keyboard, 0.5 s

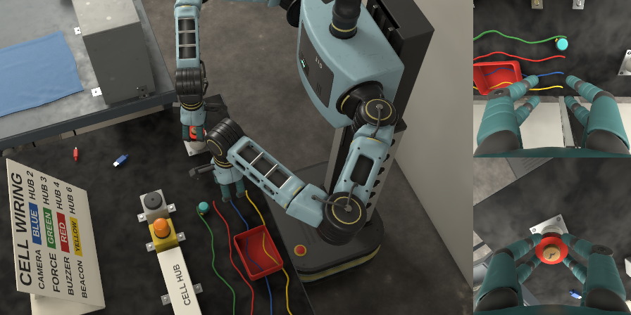R -141 1351 927, 0 100 0, -9 0 -100, 26, tips 19 -22 130, 19 21 130, -19 23 130, -19 -24 131. L -48 1290 717, 0 100 0, -33 0 94, 40, tips 19 28 131, 19 -28 131, -19 -28 131, -19 28 131. Base. Camera 2344, -2 85 53, 100 2 0

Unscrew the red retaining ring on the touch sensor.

R> z16 thumb 0 -20 4 index -1 27 7 middle -1 28 8 ring -1 -29 8
